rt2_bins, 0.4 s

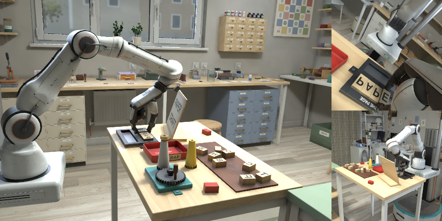R 522 162 39, -1 3 -100, -100 -7 1, 21, tips 21 38 176, 22 96 177, 9 64 89, -14 61 79, -31 59 73. Camera 283 -1052 435, 26 93 -24, 96 -26 3

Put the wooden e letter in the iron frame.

0 129 128 128 128 128 128 208 127 122 129 127 134 129 128 128 128 128 128 128 128 128 128
